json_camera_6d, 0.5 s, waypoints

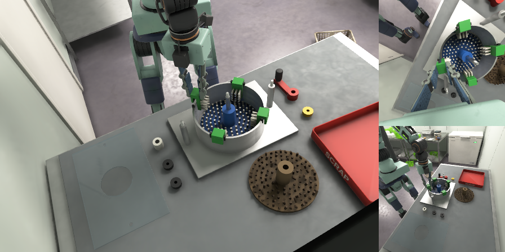R 18 -97 802, 15 58 80, 92 20 -32, 25. Base. Camera 1578, -14 -59 -80
{"arm": {"position": [0.018, -0.097, 0.802], "rotation": [0.350, -0.788, 0.507, 0.925, 0.205, -0.320], "gripper": 0.025}, "base": [0.000, 0.000, 0.000]}

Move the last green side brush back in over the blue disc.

{"arm": {"position": [0.013, -0.096, 0.806], "rotation": [0.350, -0.787, 0.507, 0.925, 0.204, -0.320], "gripper": 0.016}, "base": [0.000, 0.000, 0.000]}
